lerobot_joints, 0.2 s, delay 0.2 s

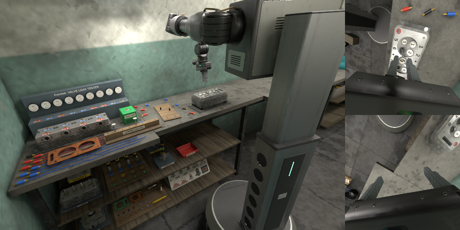R joints 123 35 -127 123 -62 14 -158, 450 -261 1102, 0 0 -100, 48 88 0, 110. L joints 96 13 -111 88 -70 18 90, 504 106 993, -21 -5 -98, 94 25 -21, 22. Torso joints 839. Base. Camera -598 596 1341, 87 -19 -45, -24 -97 -6
{"right_j1.pos": 122.9, "right_j2.pos": 34.7, "right_j3.pos": -126.9, "right_j4.pos": 123.3, "right_j5.pos": -61.7, "right_j6.pos": 13.6, "right_j7.pos": -158.3, "right_grip.pos": 100, "left_j1.pos": 95.5, "left_j2.pos": 12.7, "left_j3.pos": -111.4, "left_j4.pos": 87.8, "left_j5.pos": -70.5, "left_j6.pos": 18.4, "left_j7.pos": 90.0, "left_grip.pos": 20, "t1.pos": 839.4, "forward.pos": 0.0, "left.pos": 0.0, "turn_left.pos": 0.0}

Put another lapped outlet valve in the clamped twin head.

{"right_j1.pos": 122.9, "right_j2.pos": 34.8, "right_j3.pos": -127.0, "right_j4.pos": 123.2, "right_j5.pos": -61.7, "right_j6.pos": 13.6, "right_j7.pos": -158.5, "right_grip.pos": 100, "left_j1.pos": 94.6, "left_j2.pos": 11.7, "left_j3.pos": -111.5, "left_j4.pos": 86.7, "left_j5.pos": -70.1, "left_j6.pos": 17.7, "left_j7.pos": 90.0, "left_grip.pos": 0, "t1.pos": 839.5, "forward.pos": 0.1, "left.pos": 0.0, "turn_left.pos": 0.0}
